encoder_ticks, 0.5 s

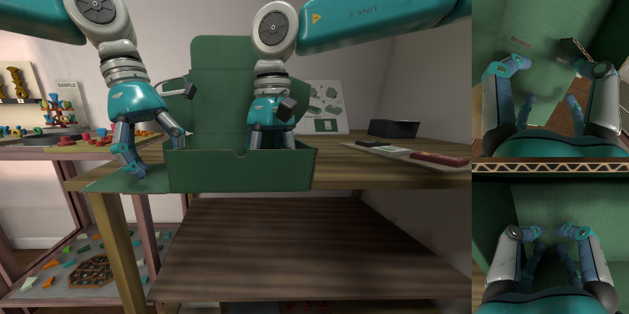R joints 96 35 -83 90 -81 82 -152, 462 -62 15, -1 0 -100, 69 72 -1, 26, tips 0 -20 123, 19 0 123, 0 19 123, -20 0 123. L joints 90 57 -79 107 -72 71 -41, 429 130 35, -7 -26 -96, -29 -92 27, 72, tips 0 42 124, 42 0 123, 0 -43 123, -43 0 123. Torso joints 387. Base. Head 0 17. Camera 170 -1 124, 96 0 -30, 0 -100 0
3143,2443,1108,3076,1123,2983,315,26,0,-20,123,19,0,123,0,19,123,-20,0,123,3078,2692,1145,3266,1224,2855,1577,72,0,42,124,42,0,123,0,-43,123,-43,0,123,387,0,0,2048,2047,2243

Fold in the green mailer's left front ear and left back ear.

3139,2441,1105,3072,1122,2983,313,29,0,-20,123,21,0,124,0,23,125,-20,0,124,3079,2802,1129,3370,1077,2846,1556,72,0,43,124,42,0,123,0,-43,123,-43,0,123,387,0,0,2048,2047,2244
